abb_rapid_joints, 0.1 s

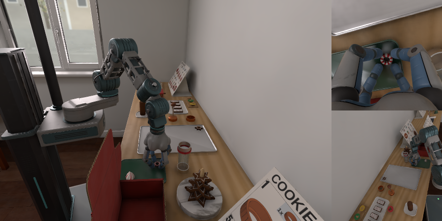R joints -23 91 43 94 0 42 8, 372 -330 22, 0 0 -100, 25 -97 0, 32, tips 0 -25 158, 25 0 157, 0 26 157, -26 0 157. Torso joints 574. Base. Camera 190 -887 540, 33 85 -42, 94 -35 2
MoveAbsJ [-22.6,90.8,43.4,94.4,-0.2,42.4,7.6], vmax, fine, tool0;
g_MoveTo 32.2;
Set_thumb [0.0,-25.5,157.6];
Set_index [25.2,0.0,157.5];
Set_middle [0.0,25.7,157.3];
Set_ring [-26.2,0.0,157.4];
Set_torso [573.5];
Set_base [0.0,0.0,0.0];

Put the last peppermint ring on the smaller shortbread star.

MoveAbsJ [-22.6,90.8,43.6,94.4,-0.3,42.0,7.6], vmax, fine, tool0;
g_MoveTo 26.4;
Set_thumb [0.0,-22.8,157.6];
Set_index [22.1,0.0,157.4];
Set_middle [0.0,22.8,157.3];
Set_ring [-23.1,0.0,157.4];
